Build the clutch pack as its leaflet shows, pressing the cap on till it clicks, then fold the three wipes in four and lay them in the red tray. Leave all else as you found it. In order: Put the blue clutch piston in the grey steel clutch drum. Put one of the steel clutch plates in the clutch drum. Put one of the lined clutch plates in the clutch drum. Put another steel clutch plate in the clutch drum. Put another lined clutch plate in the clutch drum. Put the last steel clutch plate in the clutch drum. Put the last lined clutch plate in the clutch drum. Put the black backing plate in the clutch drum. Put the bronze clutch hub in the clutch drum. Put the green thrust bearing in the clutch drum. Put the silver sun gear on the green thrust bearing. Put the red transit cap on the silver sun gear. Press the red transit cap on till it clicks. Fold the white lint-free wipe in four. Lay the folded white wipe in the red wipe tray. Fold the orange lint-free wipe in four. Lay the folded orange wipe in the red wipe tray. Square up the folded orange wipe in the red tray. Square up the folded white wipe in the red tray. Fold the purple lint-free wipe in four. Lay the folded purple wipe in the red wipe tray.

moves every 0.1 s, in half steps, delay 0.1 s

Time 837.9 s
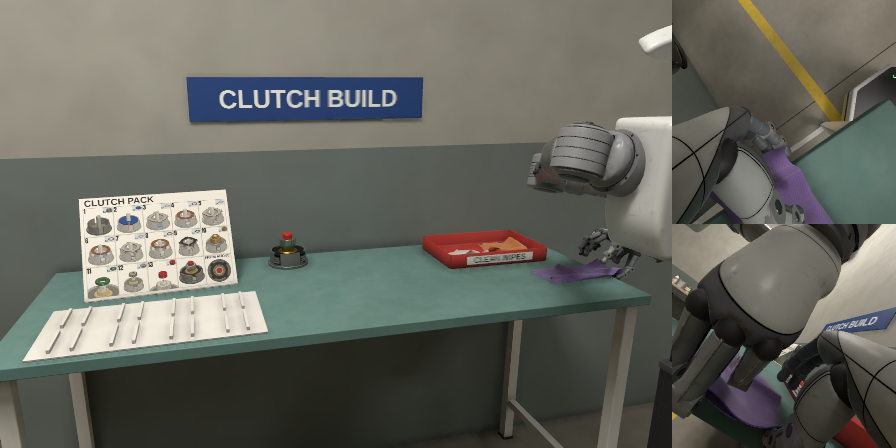C514 R707635651433572483430431483049t513519634i525584635m506584636r489544571e801569611 L713635630434573484429432483050t513482634i526416635m507415635r489457571e648557607

R503494497t502510500i500489500m500489499 L503494500502500496500t502490500i500511500m500511500
R501494499500500497500t502509500i500489500m500489500 L501494499502500496500t501491500i500511500m500511500
R501494499502500496500t501508500i500495500m500496500 L501494499t500498500i500501500m500504500
R501494499t500503500i500495500m500496500 L504494499500500497500t500491498i499505499m500504499r500500499
R503496497500500497500i500499500m501500500 Lt500502500i500502500m500501500r500500501
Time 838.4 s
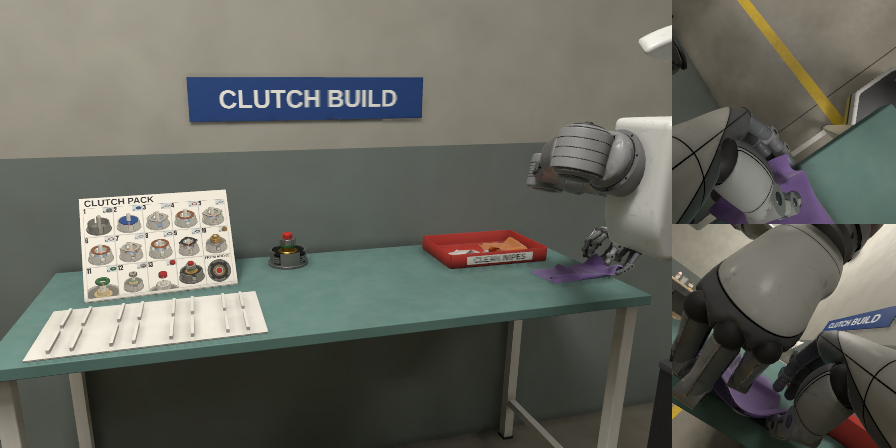C514 R708634651435574484428433482024t515531634i525572635m506571635r489544571e802567611 L714634630436575484427434482029t515472634i526427635m507427635r489457571e647557607

R503498497500500497500t500508497i500494498m500494498r500500499 L503498497501500499500t500499500i500504500m500504500r500500501
R501498499t500501500i500499500m500499500r500499500 L503500497501500499500t500500501i500502500r500500501e508490500
R501498499501500499500t500505499i500498499m500498499 L503500497i500502500e510484502
R504498499503500497500t501514496i499493499m500494498r500500498 L503498500500500497500t500497500m500502500r500500499e510484502
Rt500498501i500501501m500501501r500501500 L503498500t502481494i499510497m500509496r500500497e508488500
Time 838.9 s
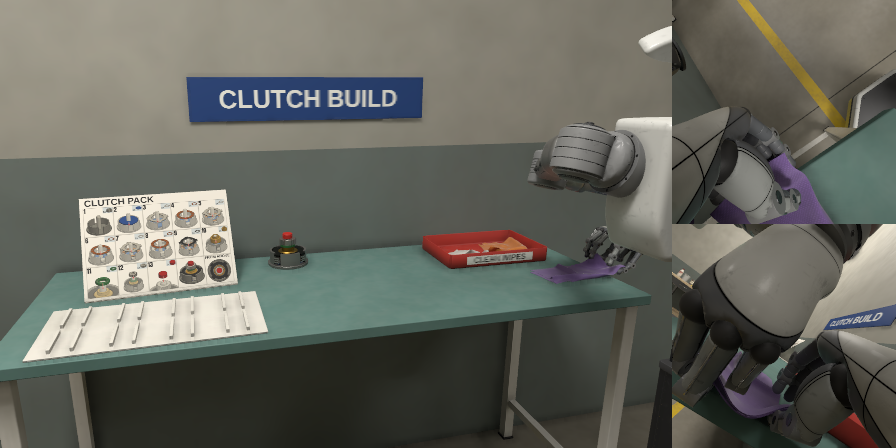C514 R709634652436575484427434482016t516535633i525567635m507568634r489543571e802566611 L716634630437576485426435482021t515468634i525431635m507431635r489457572e648555608

R501500499500500497500t500503500i500499500m500498500r500500499 L501498499t500500501i500500501m500500501r500500499e510496499
R501500499t498490503i501505501m500504502r500500501 Lt500496499i500502500m500502500e510500499
L500498497t498509503i501495502m500495503
R500498497r500500501 Li500497500m500497501r500500501
L499498499
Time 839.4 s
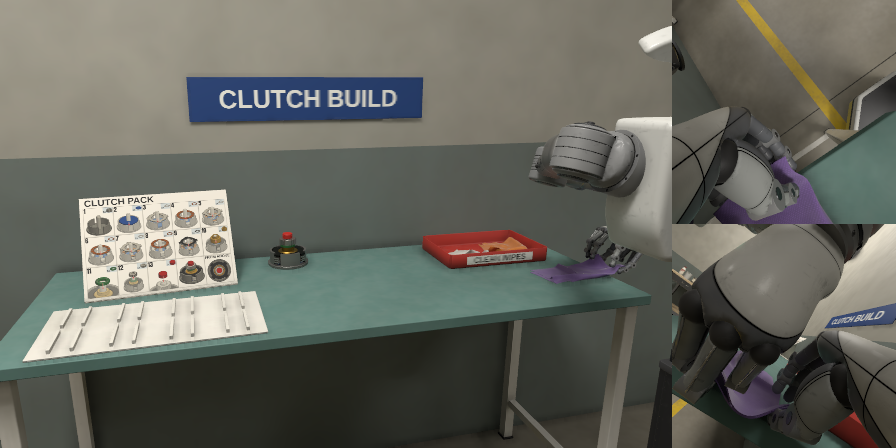C514 R710634652437576484426435482019t516533634i526568635m507568635r489544571e803565611 L717634630437576485426435482015t516464634i526433635m507433635r489457571e649553608

Li500499500
hold
Rt501503500i500499500m500498500 Lt500497500i500501500m500503500
R499500496t501506500i500495500m500495500 L497500497t501494500i500505500m500506500
R500502497t501506500m500495500 L496502498i500505500
R499504499t501505500i500495500m500495500 L496504498t501495500i500505500m500506500
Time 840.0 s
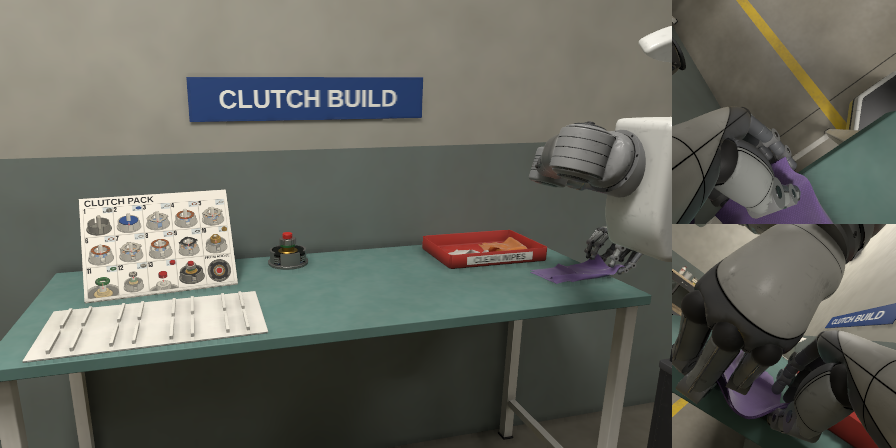C514 R710635652437576484426435482011t516537635i526565635m507564636r489543571e803566611 L716634631437576485426435482011t516462635i526435636m507436636r489457571e649553608

R499504499t501505500i500495500m500495500 L497504497t501495500i500505500m500506500
R497502497t501505500i500495500m500495500 L497502497t501495500i500505500m500506500
R499502496t501505500i500495500m500494500 L497502497t501495500i500506500m500506499
Rt501505500i500495500m500494500 L497502497t501495500i500506500m500506499
R500500497t501506500i500494500m500494500 L500502497t501495500i500506500m500506500
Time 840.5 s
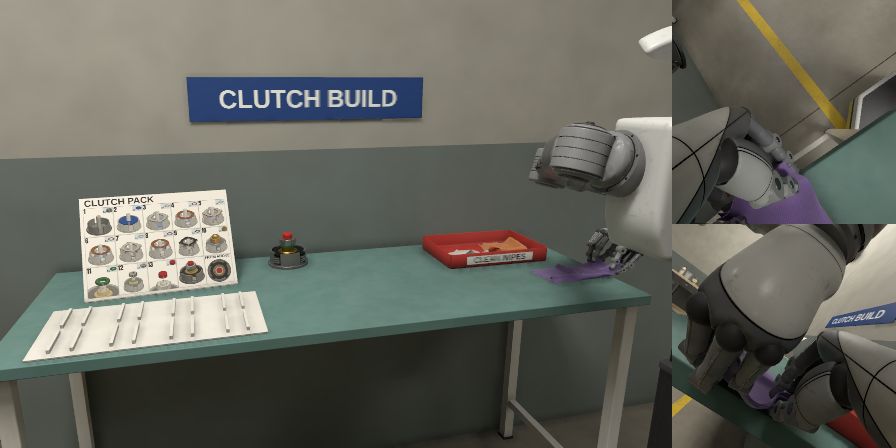C514 R710636652437576484426435482001t517542635i526560636m507558636r489543571e802567611 L716636631437576485426435482000t517457635i526442636m507443636r489457571e649554608

Rt501508499i499493499m500493499 Lt501493499i500507498m500506499
R501500499t501506498i499495498m500496498 Lt501492498i499505499m499504498
Rt502512497i498493498m499493497r500500499 L500498497501500499500t502486496i498506498m499507496r500500498
Rt502517495i497491497m499491496r500500497 Lt502482494i497507497m499509495r500500497
Rt502518495i497490497m499491496 Lt502482495r500500497
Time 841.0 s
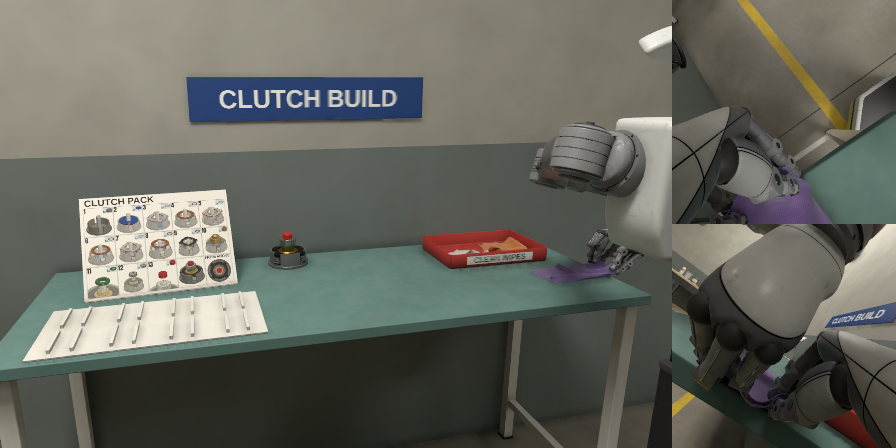C514 R711636652437576484426435482000t517541636i527558637m507556637r489544571e802567611 L717636631438577485425436482000t517457636i527444636m507444637r489456570e650554608

Rt502518494m499491495r500500497 Lt502483495r500500497
Rt502519494r500500497 Lt502483495r500500497
Rt502519494r500500497 Lt502483494r500500497
Rt502519494r500500497 Lt502484494r500500497
Rt502519494r500501497 Lt502484494r500499497
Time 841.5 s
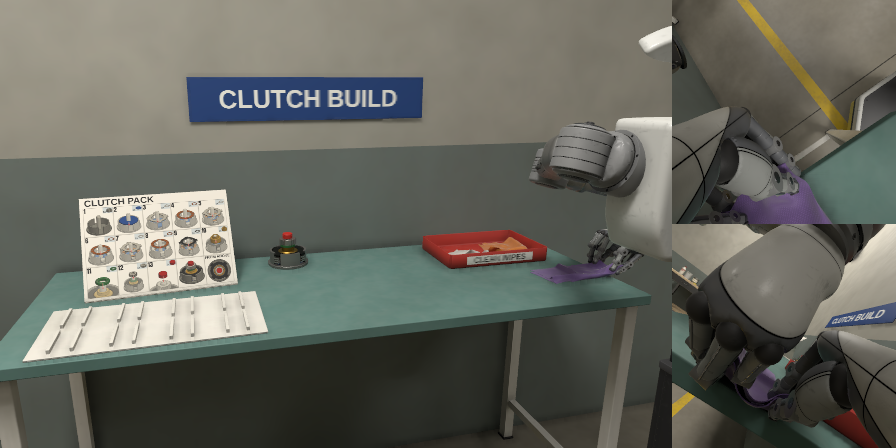C514 R711636652437576484426435482000t517541636i527557637m507555637r489544566e802567611 L717636631438577485425436482000t517457636i526444636m508444637r489456565e649554608

Rt502519494r500501497 Lt502483494r500499497
Rt502519494r500501497 Lt502483495r500499497
Rt502519494 Lt502483495r500499498
R497496497501500499500t502519494r500501498 Lt502483495
R497494497500500497500t502519494 L496496496t502483494r500498499
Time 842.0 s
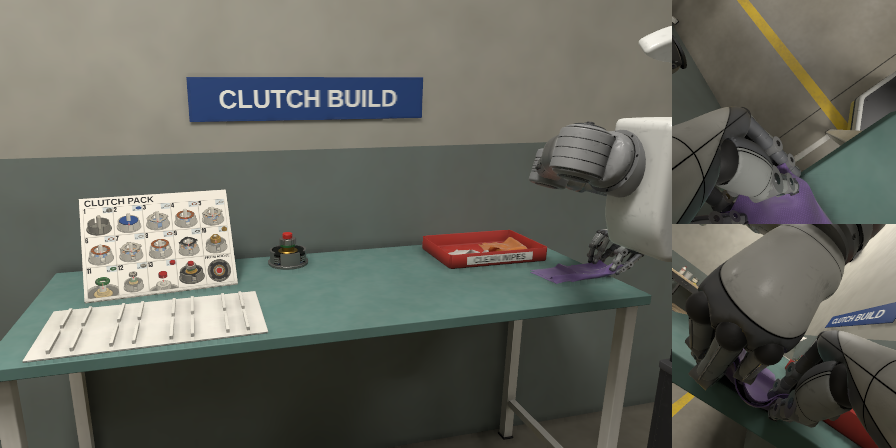C514 R711636652437576484426435481000t517541636i527557637m507555637r489545561e802567611 L717636631438577485425436482000t517457636i526444636m508444637r489455561e649554608

R496490498502500496500t502519494r500502499 L496490496502500496500t502483494
R493488498503500494500t502519494 L493486496503500494500t502483494
R492484497502500493500t502519494 L490484496502500493500t502483494
R492478497502500493500t502519494 L490482496503500492500t502483495
R490476498503500489500t502519494 L489478494502500490500t502483495
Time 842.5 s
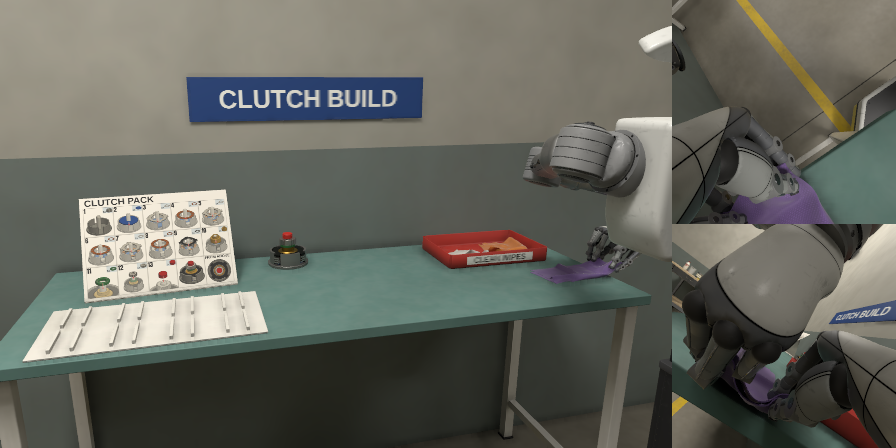C514 R710633652441580485423440481000t517541636i527557637m507555637r489547560e803563612 L715633630442580486422440481000t517457636i526444636m508444637r489453560e643553609

R487474498503500489500t502519494 L489474494503500489500t502483495
R487474498503500489500t502519494 L487474495503500489500t502483494
R490474498503500489500t502519494 L486476494503500489500t502484494
R490476498503500492500t502519494 L487478495503500492500t502484494
R490478498503500492500t502519494 L490478496503500492500t502483494
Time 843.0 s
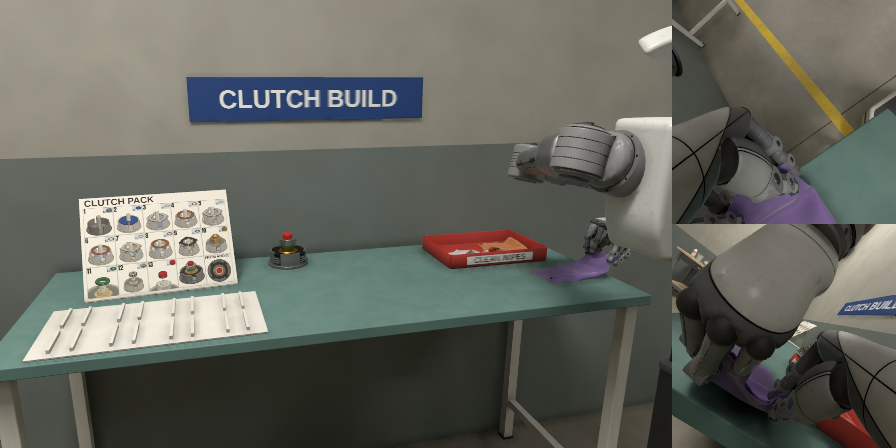C514 R707627652450586488417448479000t517541636i527557637m507555637r489547560e804555613 L713627630450586489417449479000t517457636i526444636m508444637r489453560e633551611

R490480498502500493500t502519494 L492482494502500493500t502483495
R493486498502500493500t502519494 L493486496500500494500t502483495
R494490497t502519494 L494490497t502483495
R497492497t502519494 L494494497501500499500t502483494
Rt502519494 L497496497501500499500t502483494
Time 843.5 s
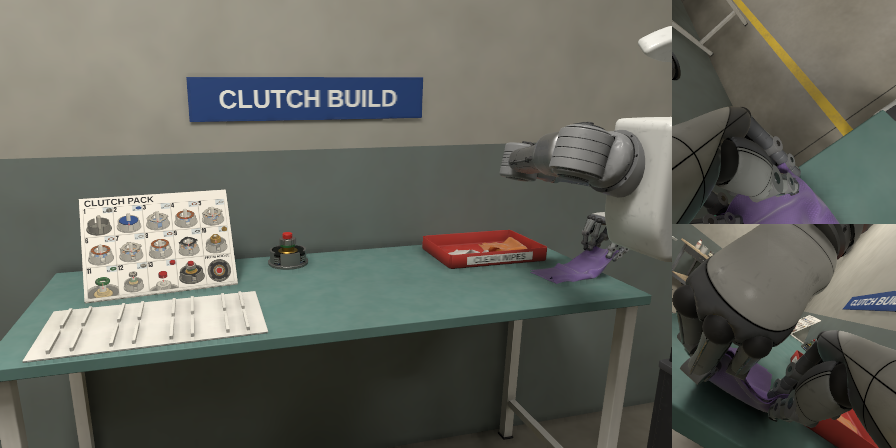C514 R706624653454588488415452479000t517541636i527557637m507555637r489547560e804552614 L712624630454588490415453479000t517457636i526444636m508444637r489453560e629550611

Rt502519494 Lt502483494
Rt502519494 Lt502483494
Rt502519494 Lt502483495
R497498497t502519494 Lt502483495
R494496497500500497500t502519494 L496496496t502483495
R493492496t502519494 L494492494501500499500t502483494
R490486496503500497500t502519494 L490488496t502483494
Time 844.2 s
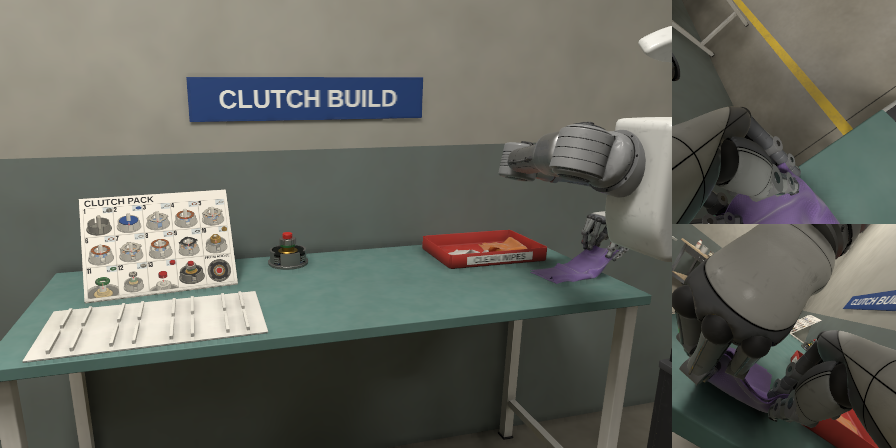C514 R705624653455588488414453479000t517541636i527557637m507555637r489547560e804551615 L711624629454588490414453479000t517457636i526444636m508444637r489453560e628550611

R487484495503500497500t502519494 L486484494502500496500t502483494
R482478493503500494500t502519494 L482478493503500494500t502483494
R478472491504502493500t502519494 L476472492503500494500t502483494
R473466489504502493500t502519494 L472466491503502492500t502483494
R471462489504500493500t502519494 L468462489503502492500t502483495
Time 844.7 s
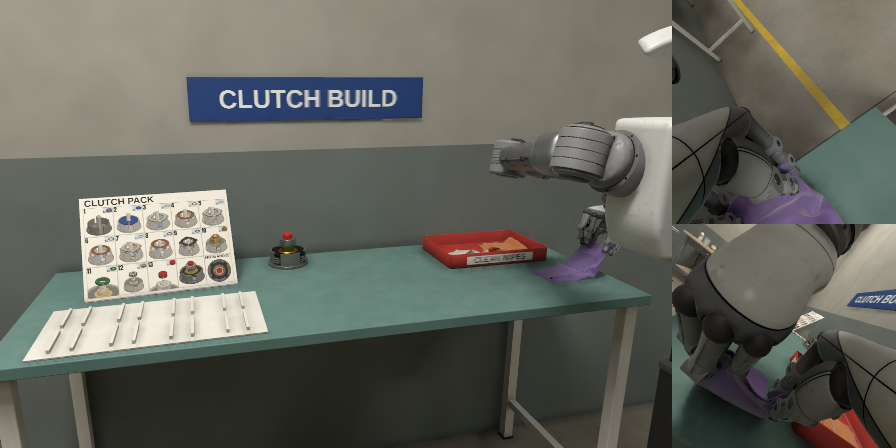C514 R701618651459591491412458478000t517541636i527557637m507555637r489547560e803545616 L706618628459591493412459478000t517457636i526444636m508444637r489453560e619547612

R465458489504500490500t502519494 L465460489503500492500t502483495e446480496
R463454488506500489500t502519494 L463456488504500490500t502483495e445478494
R463454488506500489500t502519494 L463456488504500490500t502483494e445482492
R462454486504502490500t502519494 L463456488504500490500t502483494e442484489
R462454486504502490500t502519494 L463456488503500489500t502483494
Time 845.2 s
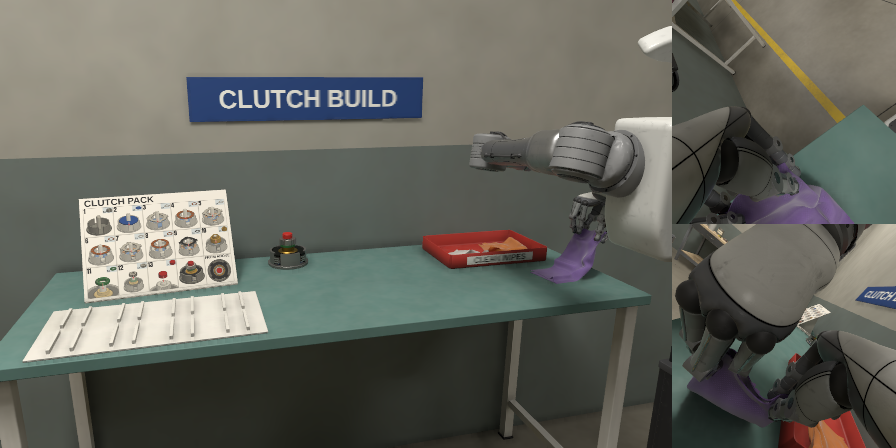C514 R692607649468595496408468477000t517541636i527557637m507555637r489547560e799534620 L698607626468595498408468477000t517457636i526444636m508444637r489453560e603542610

R463456488506500489500t502519494 L462456489502502490500t502483494
R465454489506500489500t502519494 L462456489503502492500t502483494
R463454488504500490500t502519494 L462456489504500490500t502483494
R465454489504500490500t502519494 L465454489504500490500t502483495
R463452491504500490500t502519494 L465454492503500492500t502483495
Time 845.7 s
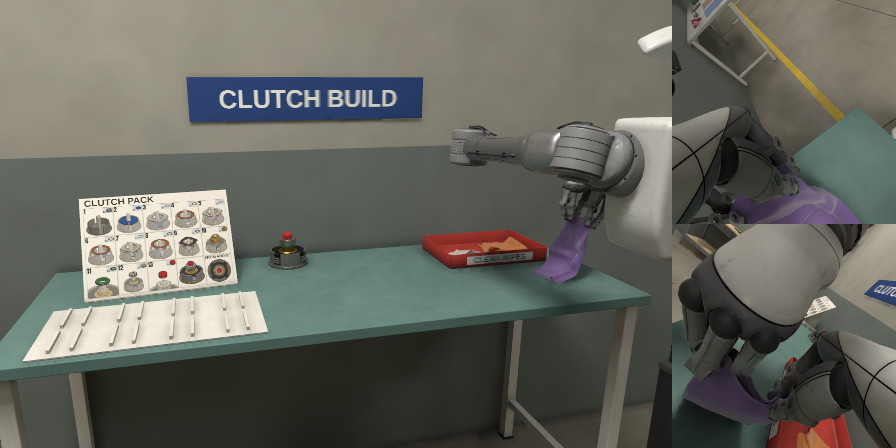C514 R683596647477597500405478476000t517541636i527557637m507555637r489547560e791520625 L688595624477597502405478477000t517457636i526444636m508444637r489453560e589538605

R465452495504500490500t502519494 L466454494502500490500t502483495
R466452496504500490500t502519494 L466454496502500490500t502483494
R466452496503500492500t502519494 L466454496502500490500t502483494
R466450496503500492500t502519494 L466454496502500493500t502483494
R466450496502500490500t502519494 L468452495502500493500t502483494
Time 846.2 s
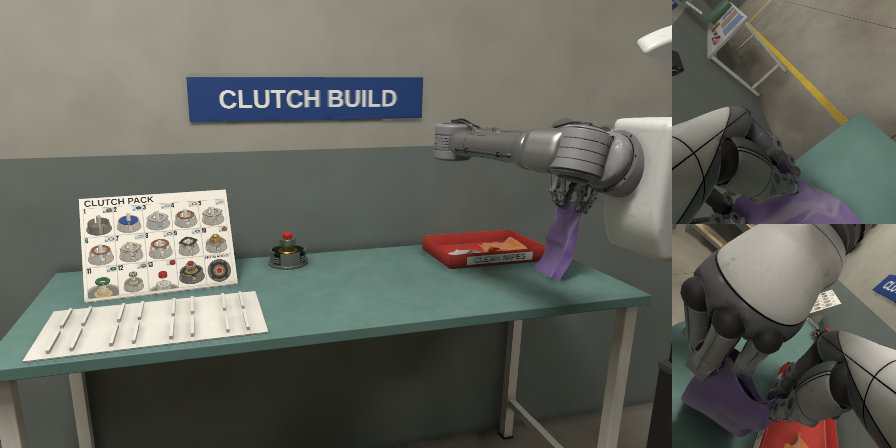C514 R674583647485599503404486476000t517541636i527557637m507555637r489547560e781505627 L680583624486599504404487476000t517457636i526444636m508444637r489453560e576533599

R469452496502500490500t502519494 L469450496503500492500t502483494
R468452498503500492500t502519494 L468452498502500490500t502483494
R467452501503500492500t502519494 L467454501500500492500t502483495
R465454503503500492500t502519494 L466456505502500493500t502483495
R466456511503500492500t502519494 L466458511502500493500t502483495
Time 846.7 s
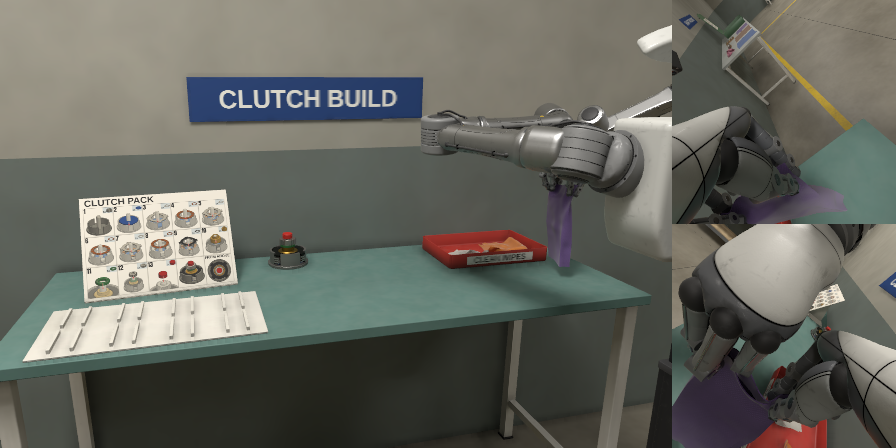C514 R667572647492600505403494476000t517541636i527557637m507555637r489547560e772495627 L672572624493600506403494476000t517457636i526444636m508444637r489453560e568529593

R468462519502500493500t502519494 L467464520502500493500t502483494
R468468528503500494500t502519494 L470468529500500494500t502483494
R469478537502500496500t502519494 L471478536500500497500t502483494
R474484542t502519494 L474484542t502483494
R476490545t502519494 L475490546t502483494e500496500
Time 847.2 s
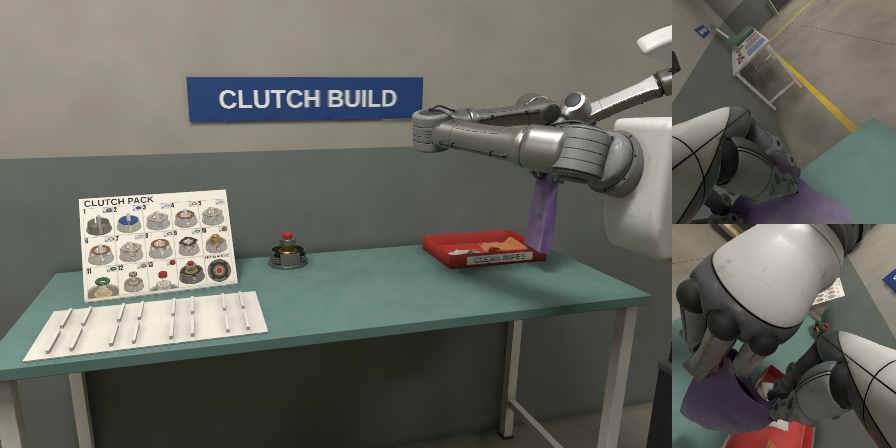C514 R658564656498600506403500476000t517541636i527557637m507555637r489547560e758489628 L663564633498600507403499476000t517457636i526444636m508444637r489453560e562525588

R479494548t502519494 L479492548t502483495e503498503
R479496548t502519494 L479494548501498499500t502483495e504504504
R479496548t502519494 L481496546t502483495e506506506
R478494546t502519494 L479496548t502483494
R479496548t502519494 L479496548t502483494
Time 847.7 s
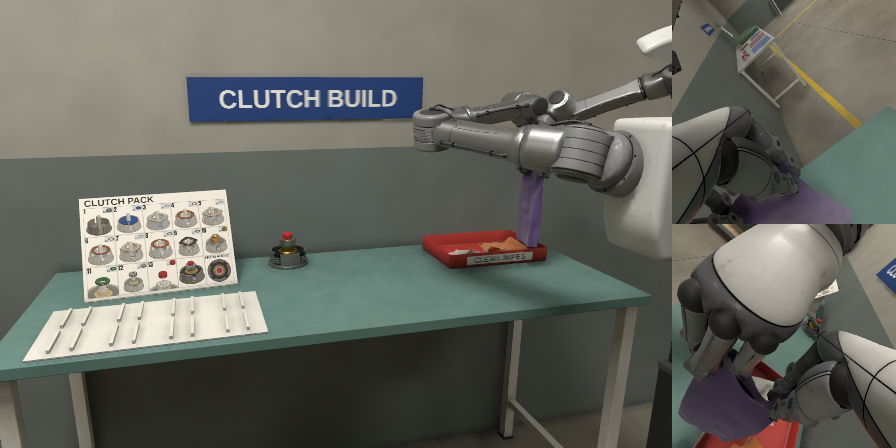C514 R652563669498600506403499476000t517541636i527557637m507555637r489547560e749494632 L658563647499600507403500476000t517457636i526444636m508444637r489453560e563525589

R479496548t502519494 L479494548t502483494
R481494546t502519494 L481494546t502483494
R481496543t502519494 L481494543t502483494
R481496541t502519494 L481496541t502483495
R484496535t502519494 L484496535t502483495
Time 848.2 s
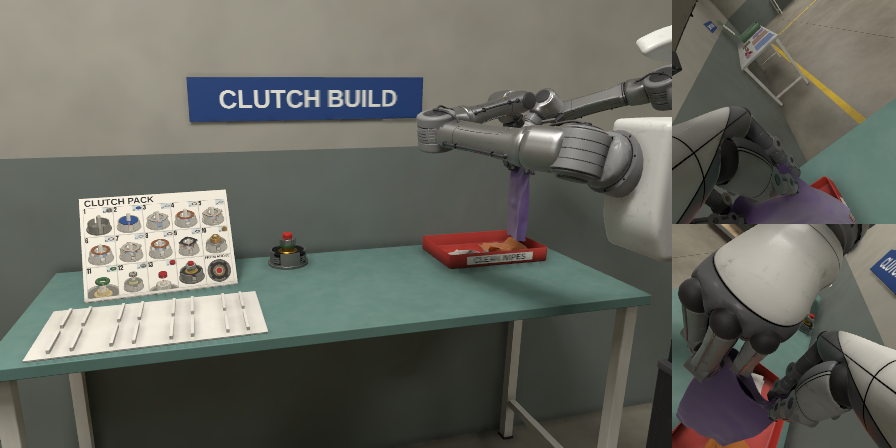C514 R647562681498600505403499476000t517541636i527557637m507555637r489547560e740499635 L652562659499600506403500476000t517457636i526445636m508445637r489453560e566526591

R488496531t502519494 L487496529t502483495
R491496522t502519494 L490496524t502483494
R493496515t502519494 L494496517t502483494
R496498510t502519494 L497496511t502483494
R498498504t502519494 L498496504t502483494
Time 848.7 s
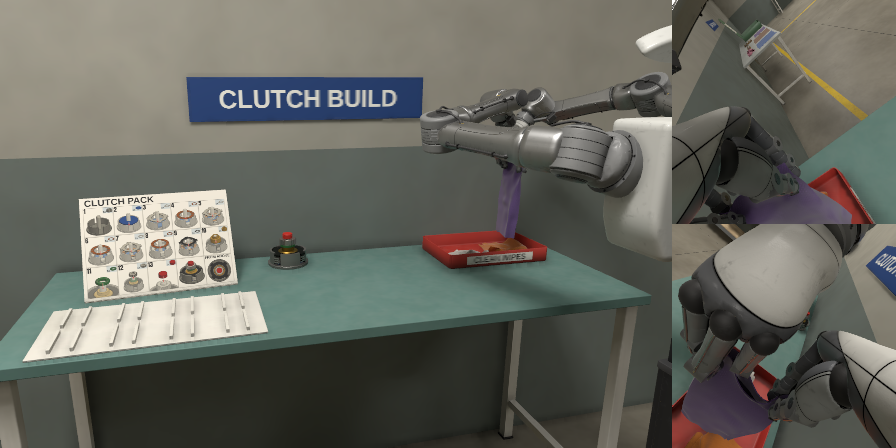C514 R643562689498600506403499476000t517541636i527557637m507555637r489547560e730505636 L649562666499600507403500476000t517457636i526444636m508444637r489453560e569527594

R501498501t502519494 L499498501t502483494
R501498499t502519494 Lt502483495
Rt502519494 Lt502483495
Rt502519494 Lt502483495
Rt502519494 Lt502483494
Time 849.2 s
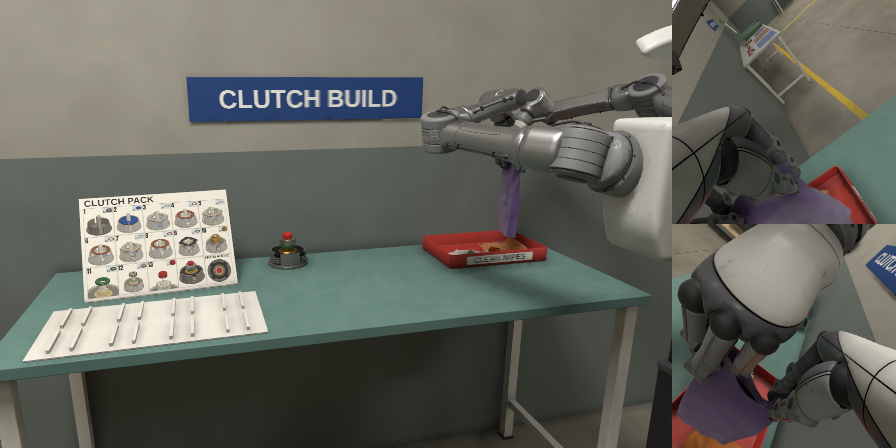C514 R643562690498600506403499476000t517541636i527557637m507555637r489547560e730505636 L649562667499600507403500476000t517457636i526444636m508444637r489453560e569527594

Rt502519494 Lt502483494
R504498496t502519494 L503496497t502483494
R506498497t502519494 L504496496t502483494
Rt502519494 Lt502483494
Rt502519494 Lt502483495
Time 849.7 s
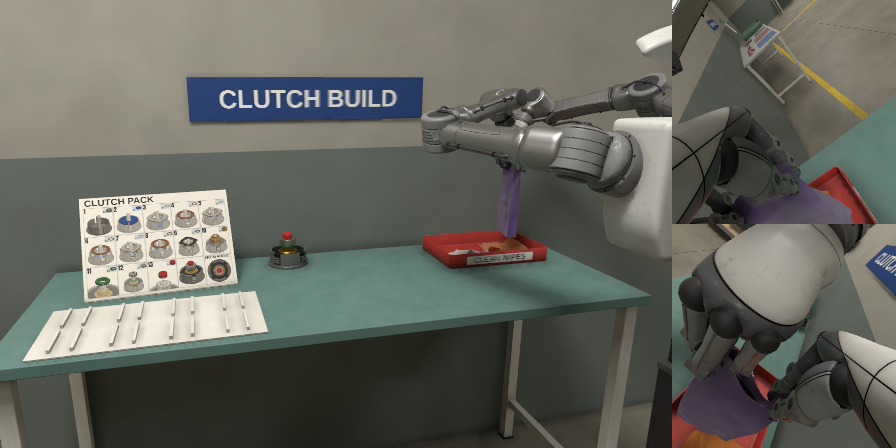C514 R644562690498600506403499476000t517541636i527557637m507555637r489547560e730505636 L649561667498600507403500476000t517457636i526445636m508445637r489453560e569527594

R502498496t502519494 Lt502483495
Rt502519494 Lt502483495
Rt502519494 Lt502483494
Rt502519494 Lt502483494
Rt502519494 Lt502483494 B501504500
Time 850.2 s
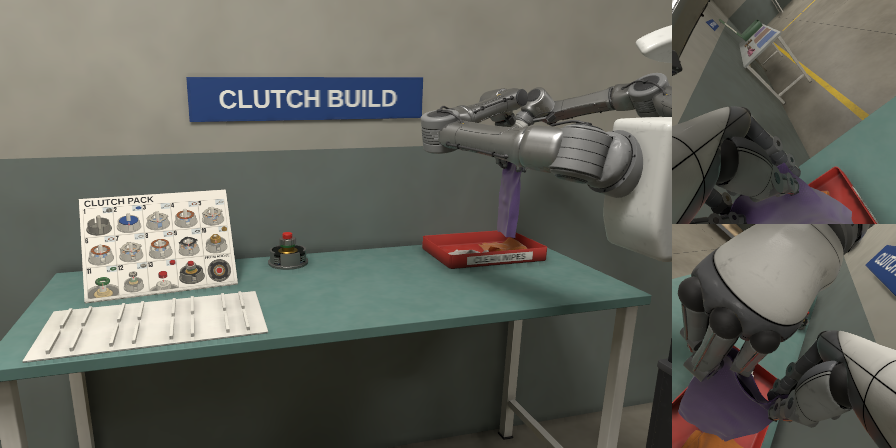C514 R644562690498600506403499476000t517541636i527557637m507555637r489547560e730505636 L649562667498600507403500476000t517457636i526444636m508444637r489453560e569527594

Rt502519494 Lt502483494 B505513500
R497498497501500499500t502519494 Lt502483494 B510526500
Rt502519494 Lt502483495 B514538500
R486502497t502519494 Lt502483495 B518548500
Rt502519494 L489500497t502483495 B520555500
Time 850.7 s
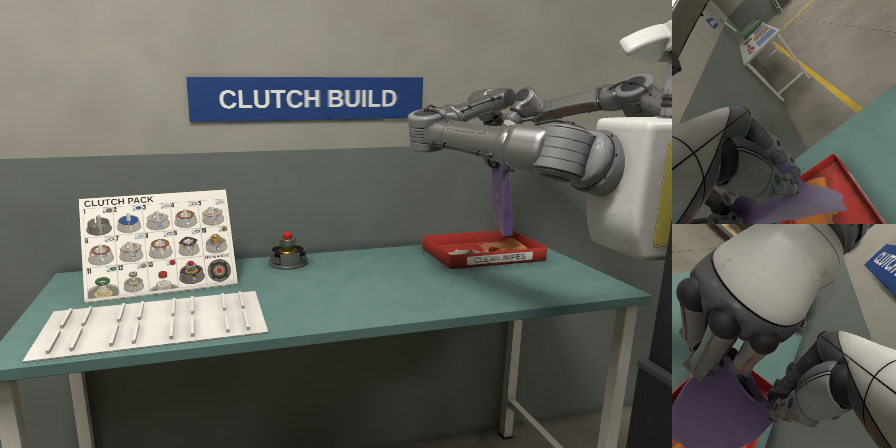C514 R631561691498600507403500476000t517541636i527557637m507555637r489547560e719505637 L637561668498600507403500476000t517457636i526444636m508444637r489453560e559527595

Rt502519494 Lt502483494 B521558500
Rt502519494 Lt502483494 B521558499
Rt502519494 Lt502483494 B520554500
Rt502519494 Lt502483494 B517546500
Rt502519494 Lt502483494 B514537500
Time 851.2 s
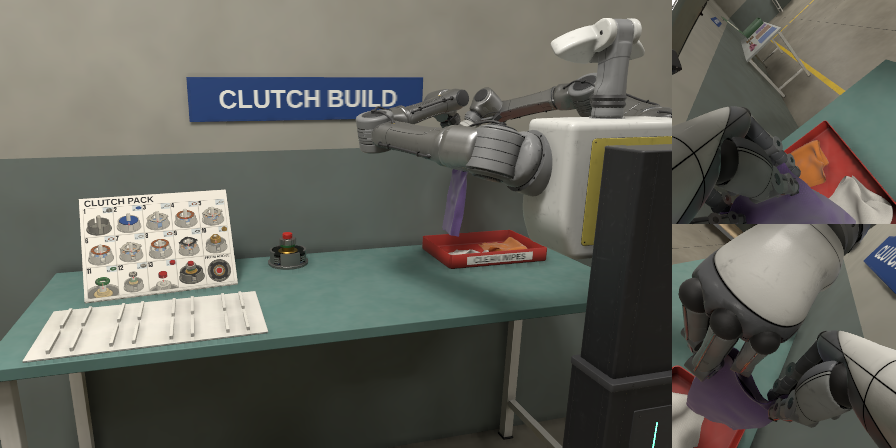C514 R599562695499600507403500476000t517541636i527557637m507555637r489547560e689505641 L604562672499600507403500476000t517457636i526444636m508444637r489453560e528527599

Rt502519494 Lt502483495 B509525500
Rt502519494 Lt502483495 B504511500
Rt502519494 Lt502483495
Rt502519494 Lt502483494
Rt502519494 Lt502483494
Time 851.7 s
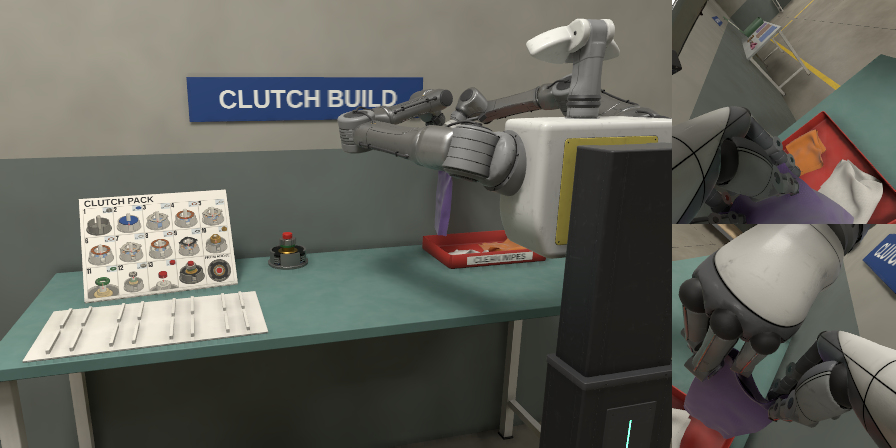C514 R591561696498600507403500476000t517541636i527557637m507555637r489547560e678504642 L596561673499600507403500476000t517457636i526444636m508444637r489453560e516526600

Rt502519494 Lt502483494
Rt502519494 Lt502483494
Rt502519494 Lt502483494
Rt502519494 Lt502483495
Rt502519494 Lt502483495
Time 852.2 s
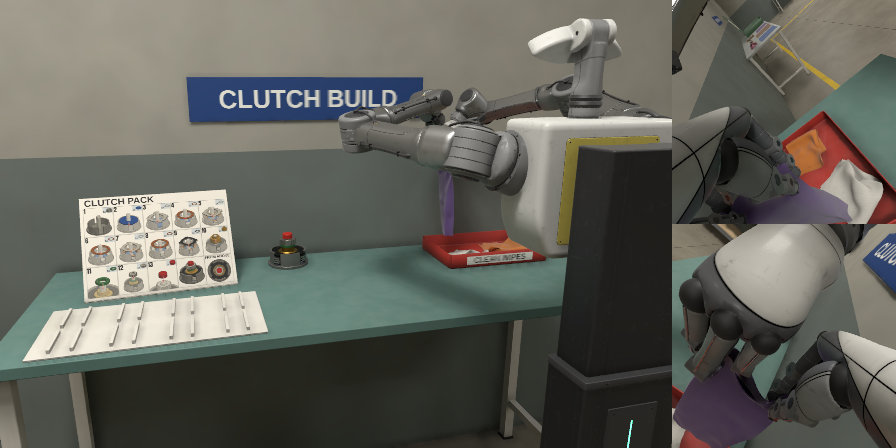C514 R590562696499600507403500476000t517541636i527557637m507555637r489547560e677505642 L595562673499600507403500476000t517457636i526445636m508445637r489453560e516527600

Rt502519494 Lt502483495
Rt502519494 Lt502483494
Rt502519494 Lt502483494
Rt502519494 Lt502483494
Rt502519494 Lt502483494
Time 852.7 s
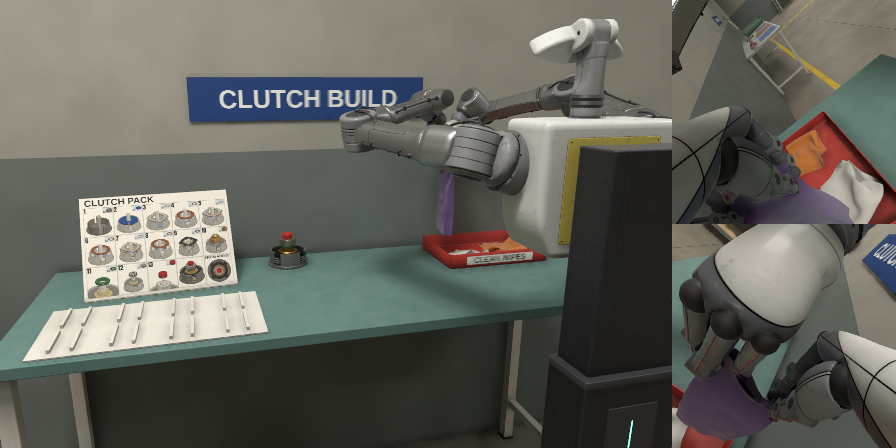C514 R590562696498600507403500476000t517541636i527557637m507555637r489547560e677505642 L596562673499600507403500476000t517457636i526444636m508444637r489453560e516527600

Rt502519494 Lt502483494
Rt502519494 Lt502483495
Rt502519494 Lt502483495
Rt502519494 Lt502483495
Rt502519494 Lt502483494
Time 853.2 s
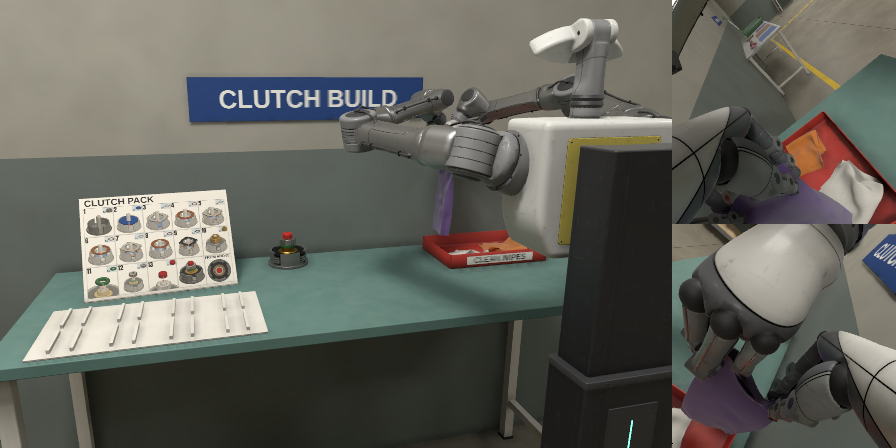C514 R590561696498600507403500476000t517541636i527557637m507555637r489547560e677505642 L596562673498600507403500476000t517457636i526444636m508444637r489453560e516527600

Rt502519494 Lt502483494
Rt502519494 Lt502483494
Rt502519494 Lt502483494
Rt502519494 Lt502483494
Rt502519494 Lt502483495
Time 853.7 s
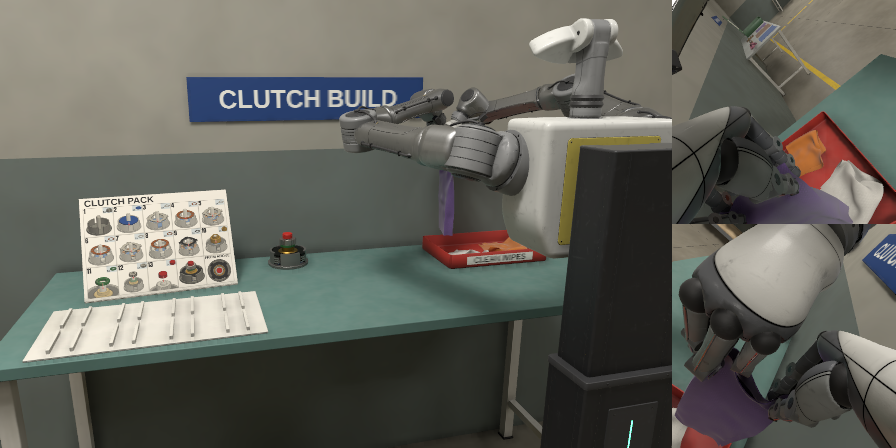C514 R590561696498600507403500476000t517541636i527557637m507555637r489547560e677505642 L596562673498600507403500476000t517457636i526445636m508445637r489453560e516527600

Rt502519494 Lt502483495
Rt502519494 Lt502483495
Rt502519494 Lt502483494
Rt502519494 Lt502483494
Rt502519494 Lt502483494
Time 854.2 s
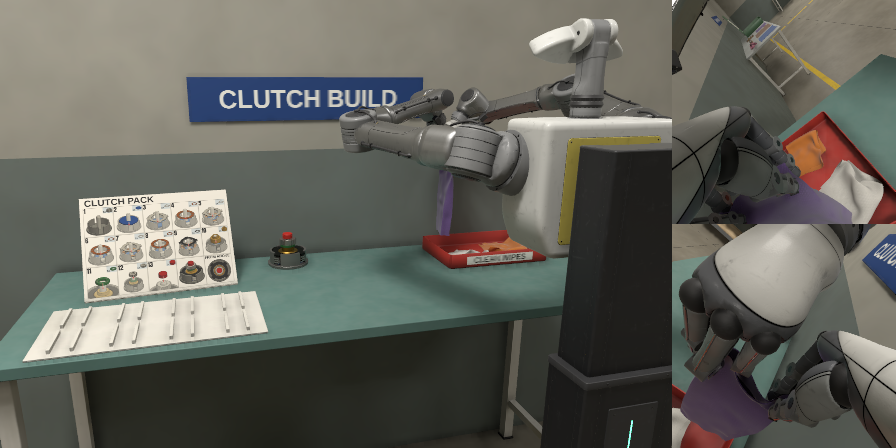C514 R590561696498600507403500476000t517541636i527557637m507555637r489547560e677505642 L596562673499600507403500476000t517457636i526444636m508444637r489453560e516527600

Rt502519494 Lt502483494
Rt502519494 Lt502483494
Rt502519494 Lt502483495
R502500496t502519494 L502500496t502483495
R502502496t502519494 L503502497t502483495
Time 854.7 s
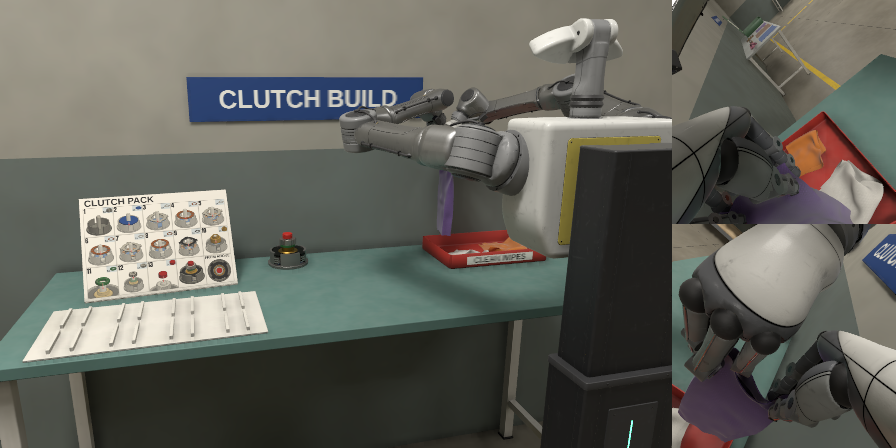C514 R590562696498600507403500476000t517541636i527557637m507555637r489547560e677505642 L596562673499600507403500476000t517457636i526444636m508444637r489453560e516527600

R503508497t502519494 L503508497t502483494
R506514497t502519494 L504512499t502483494
R506520497t502519494 L504520499t502483494
R506524497t502519494 L504524499t502483494
R506528497t502519494 L506528497t502483494
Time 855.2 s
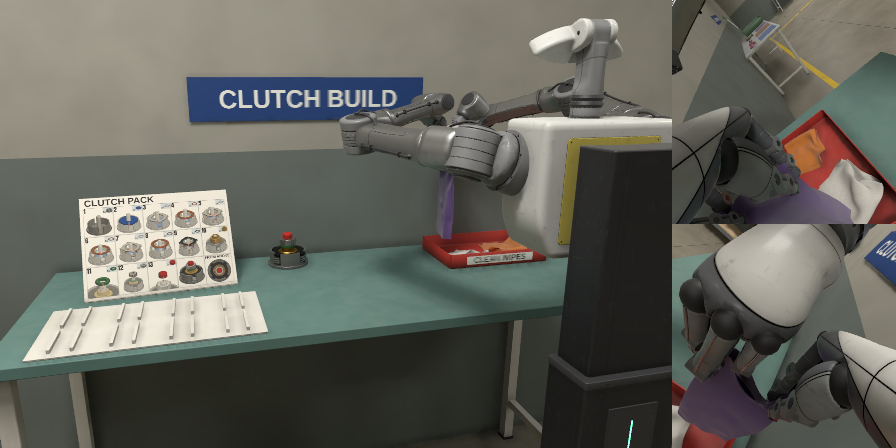C514 R591566696498600507403500476000t517541636i527557637m507555637r489547560e678507643 L597566673499600507403500476000t517457636i526445636m508444637r489453560e516529601

R507530499t502519494 L507530499t502483495
R509532497t502519494 L507532499t502483495
R509532497t502519494 L510532499t502483495
R510530499t502519494 L511532500t502483494
R513528499t502519494 L514530500t502483494
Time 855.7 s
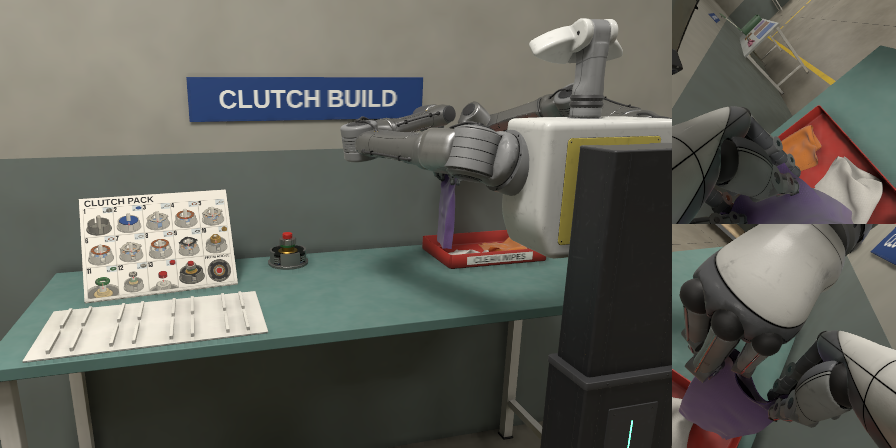C514 R593575696498600507403500476000t517541636i527557637m507555637r489547560e680511644 L599575674498600507403500476000t517457636i526444636m508444637r489453560e517534601

R520528500t502519494 L517528500t502483494
R524526502t502519494 L521524502t502483494
R525522503t502519494 L525522503t502483494
R527520502t502519494 L525520503t502483495
R528518503t502519494 L528518503t502483495
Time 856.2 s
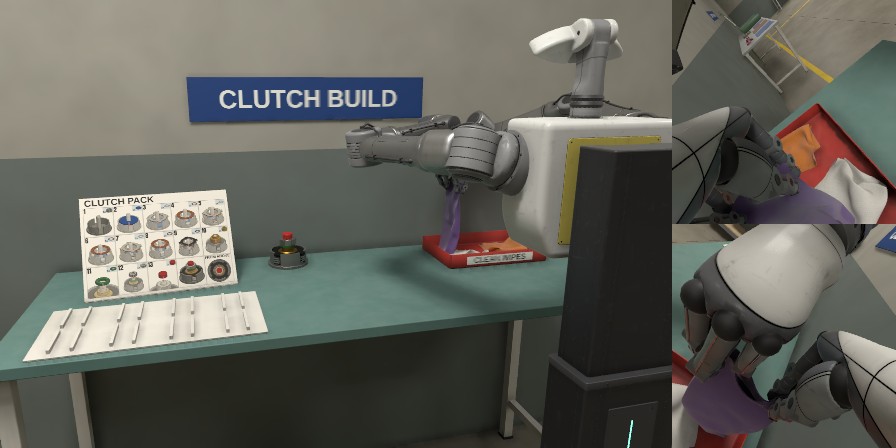C514 R598581697498600507403500476000t517541636i527557637m507555637r489547560e683514645 L603581675498600507403500476000t517457636i526445636m508445637r489453560e520538603

R528516503t502519494 L528516503t502483495e527508516
R530514505t502519494 L530514505t502483494e525502515
R531512504t502519494 L530512505t502483494e525504515
R531510504t502519494 L532512505t502483494e528510515
R532508505t502519494 L532510505t502483494e532514516
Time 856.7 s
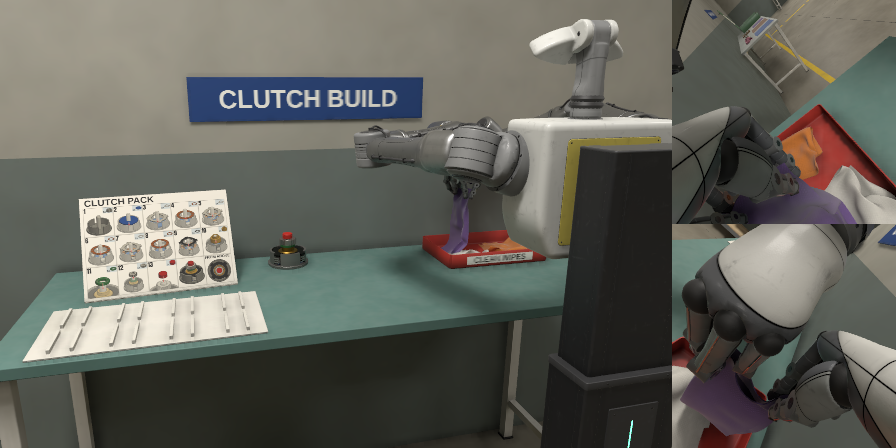C514 R606586700498600507403500476000t517541636i527557637m507555637r489547560e690517645 L612586677498600507403500476000t517457636i526444636m508444637r489453560e527540607

R531510504t502519494 L531510504t502483494e532512516
R531514504t502519494 L531512504t502483495e529514513
R530514505t502519494 L528512503t502483495e531512515
R530514505t502519494 L527516505t502483495e528510512
R525516503t502519494 L525518503t502483494
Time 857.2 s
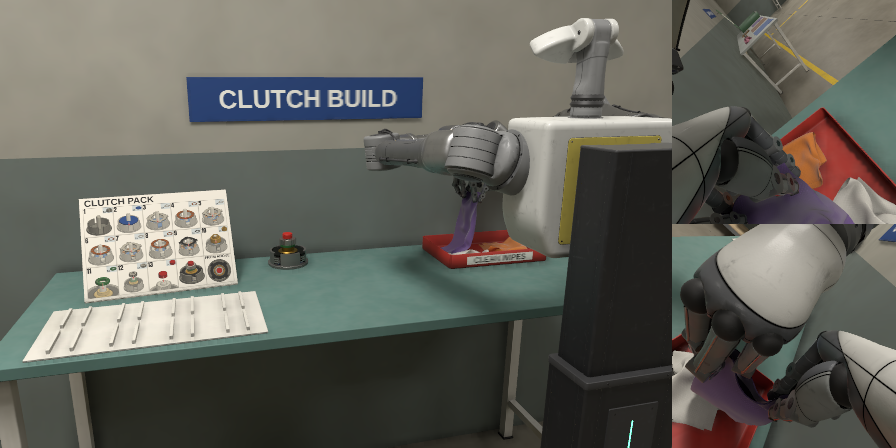C514 R615590702498600507403500476000t517541636i527557637m507555637r489547560e695519645 L620590679498600506403500476000t517457636i526444636m508444637r489453560e533542610

R525520503t502519494 L525520503t502483494
R525520503t502519494 L524520502t502483494
R524522502t502519494 L524522502t502483494
R523524501t502519494 L523522503t502483494
R521524502t502519494 L523522503t502483495
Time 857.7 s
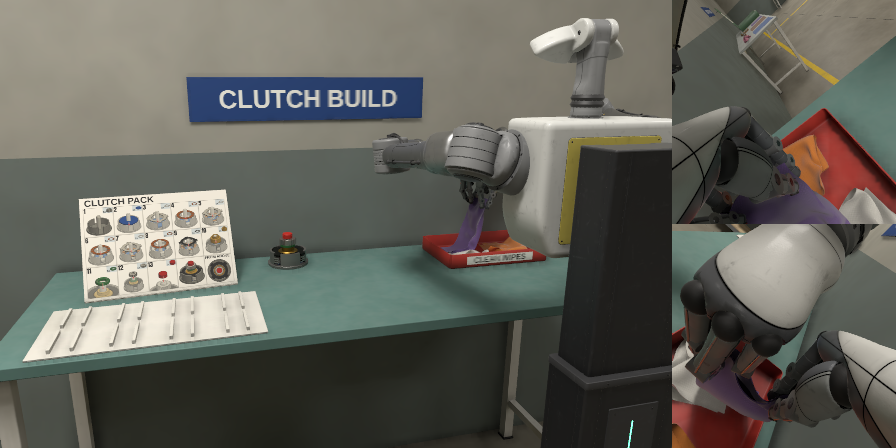C514 R621596703498600507403500476000t517541636i527557637m507555637r489547560e698522645 L626596681498600506403500476000t517457636i526445636m508445637r489453560e538545612

R520522503t502519494 L521522502t502483495
R520524500t502519494 L518526502t502483495
R517526500t502519494 L514528500t502483494
R514528500t502519494 L513528499t502483494
R511530500t502519494 L511528500t502483494
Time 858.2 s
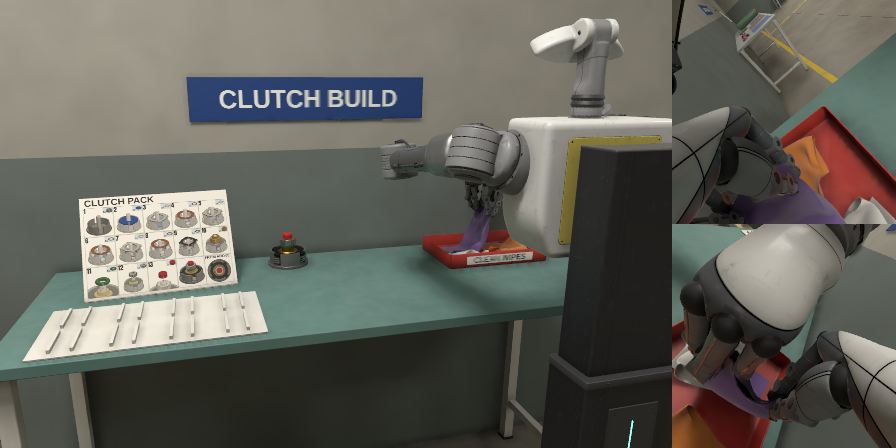C514 R627604705498600507403500476000t517541636i527557637m507555637r489547560e701528645 L632604682498600507403500476000t517457636i526444636m508444637r489453560e545550614

R511530500t502519494 L511528500t502483494
R510528499t502519494 L510528499t502483494
R509526497t502519494 L507526499t502483495
R507520499t502519494 L507522499t502483495
R506516497t502519494 L506516497t502483495
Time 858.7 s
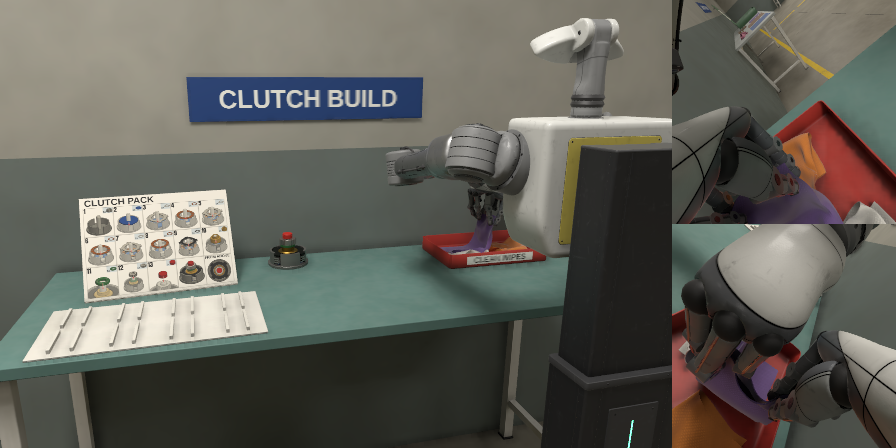C514 R629612705498600507403500476000t517541636i527557637m507555637r489547560e702533645 L635612683498600507403500476000t517457636i526444636m508444637r489453560e549554614

R503510497t502519494 L503510497t502483494
R500504497t502519494 L500506497t502483494
R499500496t502519494 Lt502483494
Rt502519494 Lt502483494
Rt502519494 Lt502483494
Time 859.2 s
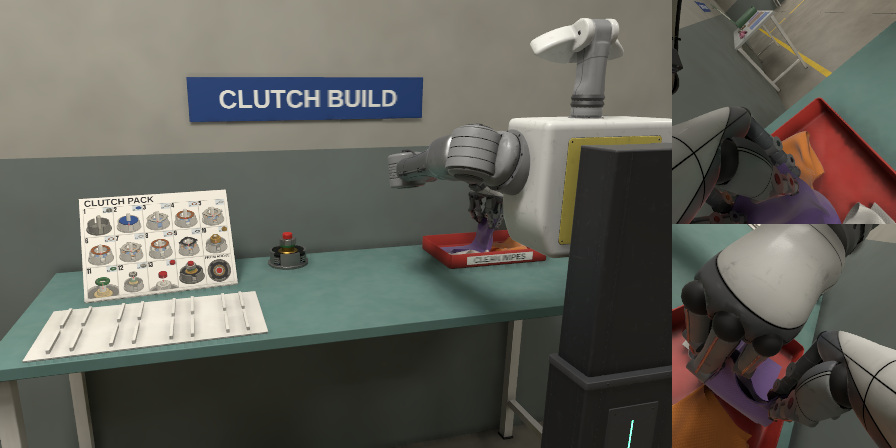C514 R630614705498600507403500476000t517541636i527557637m507555637r489547560e702535645 L635614683498600507403500476000t517457636i526445636m508445637r489453560e549556614

Rt502519494 Lt502483495
Rt502519494 Lt502483495
Rt502519494 Lt502483495
Rt502519494 Lt502483494
R496496496t502519494 L496496496t502483494
Rt502519494 Lt502483494
R496498496t502519494 Lt502483494
Rt502519494 Lt502483494
Rt502519494 Lt502483495
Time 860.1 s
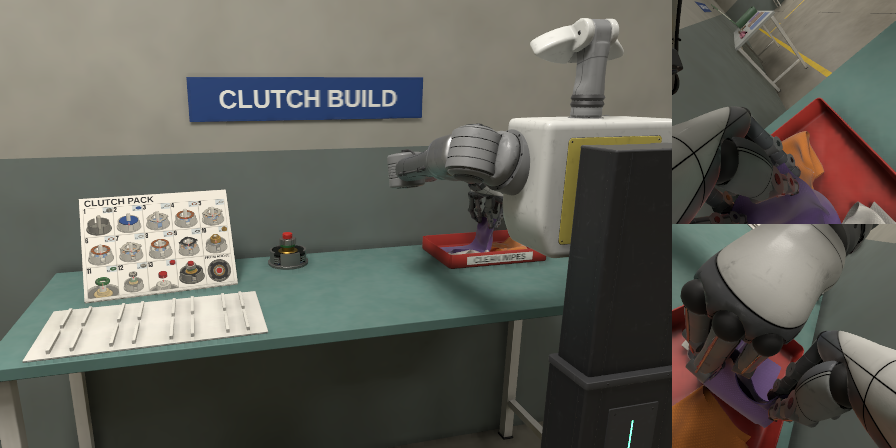C514 R630613705498600507403500476000t517541636i527557637m507555637r489547560e702535645 L635613683498600507403500476000t517457636i526445636m508444637r489453560e549555614

Rt502519494 Lt502483495
Rt502519494 Lt502483495
R496496496t502519494 L496498496t502483494
R493498496501500499500t502519494 L493498496t502483494
R489498494502500496500t502519494 L489498494500500497500t502483494
R485498493502500496500t502519494 L485498493502500496500t502483494
R480496491503500494500t502519494 L479496492502500493500t502483494e480504494
